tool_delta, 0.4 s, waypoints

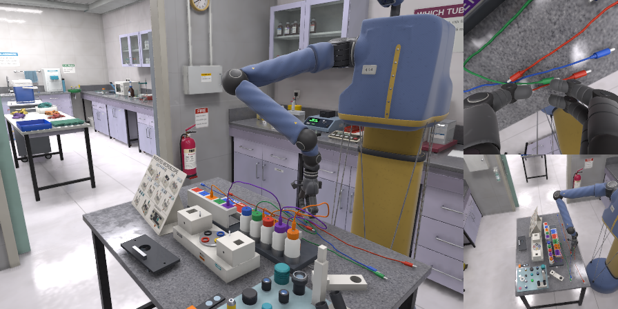R 339 643 1307, 1 100 0, -7 0 100, 28, tips 0 -26 158, 15 24 161, -15 25 160. Base. Camera 690, 0 27 96, 100 1 0

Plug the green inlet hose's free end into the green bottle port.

R501499499501500439499i500500500m500499500 B500500500
